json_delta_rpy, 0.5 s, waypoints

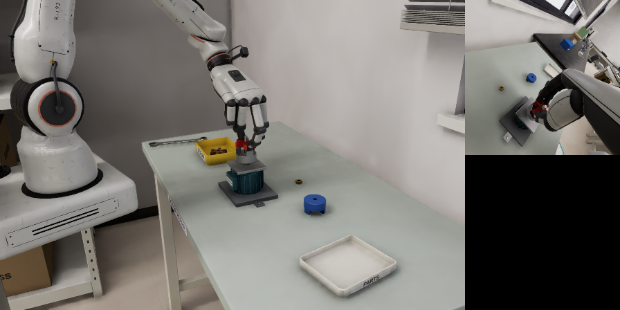R 503 -113 954, -1 0 -100, -2 -100 0, 23, tips 22 46 176, 33 88 177, 9 94 178, -14 61 79, -31 60 72. Camera -153 -892 1314, 57 73 -37, 78 -62 -4

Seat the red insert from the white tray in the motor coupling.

{"arm": {"position": {"x": 0.4, "y": -0.1, "z": -7.4}, "rotation": {"roll": 0.0, "pitch": 0.0, "yaw": -0.4}, "grip": 0.06, "thumb": {"thumb_x": 2.0, "thumb_y": 27.6, "thumb_z": -9.9}, "index": {"index_x": -1.1, "index_y": -9.5, "index_z": -3.1}, "middle": {"middle_x": -1.1, "middle_y": -17.5, "middle_z": -6.7}, "ring": {"ring_x": -0.2, "ring_y": 0.3, "ring_z": -0.2}, "little": {"little_x": 0.6, "little_y": 0.0, "little_z": -0.1}}}
